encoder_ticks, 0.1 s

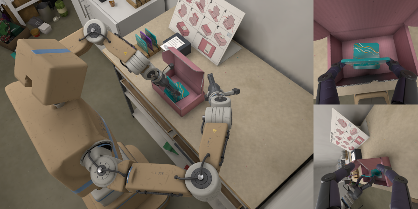R joints 109 52 -99 95 -37 15 -97, 552 -197 1078, 49 65 -58, -22 -55 -81, 53, tips 0 -35 146, 0 35 146. L joints 113 -13 -116 79 -62 -2 -91, 489 0 932, 47 -3 -88, -8 -100 -1, 97, tips 0 57 146, 0 -56 147. Torso joints 472. Base. Camera 60 -624 1968, 25 48 -84, 79 -60 -11
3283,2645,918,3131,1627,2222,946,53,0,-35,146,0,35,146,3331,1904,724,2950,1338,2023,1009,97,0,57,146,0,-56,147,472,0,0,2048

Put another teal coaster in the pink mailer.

3282,2644,917,3130,1627,2223,945,54,0,-35,146,0,34,146,3301,1886,693,2872,1368,2035,960,82,0,48,147,0,-42,148,472,0,0,2048
